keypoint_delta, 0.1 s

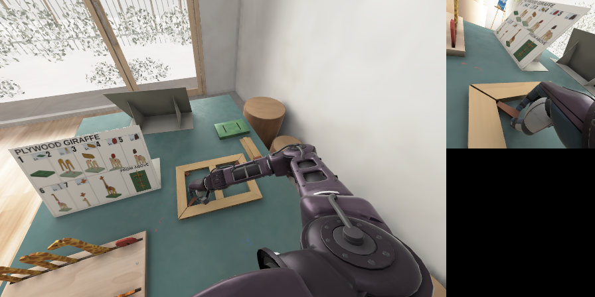R -125 629 274, -16 96 -21, -84 -2 54, 6, tips 12 26 104, 13 52 106, 6 37 60, -9 34 53, -18 33 48. Base. Head -24 48. Camera 1445, 0 75 67, 100 0 0

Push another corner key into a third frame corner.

R499500498494500503504501496t500505500i501495499m500500500r500500500l500500500 B500500500 E501500
